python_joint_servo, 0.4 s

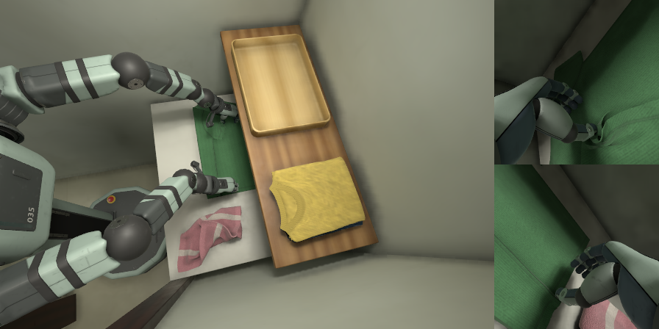R joints 89 -15 40 59 38 14 -10, 580 52 51, 0 0 -100, 100 7 -1, 37, tips 13 14 104, 17 64 105, 3 64 105, -10 64 102. L joints 89 18 -2 54 -10 1 -11, 636 353 25, -1 0 -100, -100 -6 1, 37, tips 13 -14 105, 18 -64 105, 3 -64 105, -11 -64 102. Torso joints 786. Base. Camera 545 -157 965, 14 30 -94, 98 -14 10
right.servo_j([1.551, -0.262, 0.706, 1.024, 0.670, 0.248, -0.179])
right.gripper.move(0.037)
right.move_thumb(0.013, 0.014, 0.104)
right.move_index(0.017, 0.064, 0.105)
right.move_middle(0.003, 0.064, 0.105)
right.move_ring(-0.010, 0.064, 0.102)
left.servo_j([1.561, 0.309, -0.035, 0.946, -0.178, 0.015, -0.188])
left.gripper.move(0.037)
left.move_thumb(0.013, -0.014, 0.105)
left.move_index(0.018, -0.064, 0.105)
left.move_middle(0.003, -0.064, 0.105)
left.move_ring(-0.011, -0.064, 0.102)
torso.move(0.786)
base.move(0.000, 0.000, 0.000)

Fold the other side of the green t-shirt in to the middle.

right.servo_j([1.558, -0.279, 0.702, 0.935, 0.666, 0.173, -0.218])
right.move_index(0.018, 0.064, 0.105)
right.move_middle(0.004, 0.064, 0.105)
left.servo_j([1.564, 0.305, -0.031, 0.874, -0.171, -0.057, -0.174])
left.move_index(0.017, -0.065, 0.105)
left.move_ring(-0.011, -0.065, 0.102)
